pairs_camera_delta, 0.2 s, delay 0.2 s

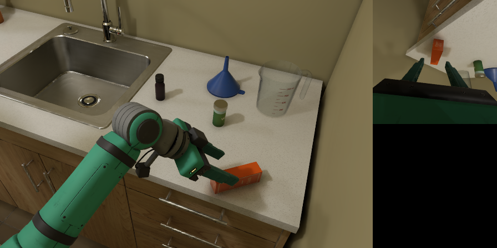R 91 102 749, 66 36 66, -32 -66 68, 71. Camera 678, 2 -71 -70

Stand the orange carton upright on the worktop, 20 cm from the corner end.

position x=+18 y=+25 z=+33 rotation rx=+0.4 ry=+0.7 rz=+0.7
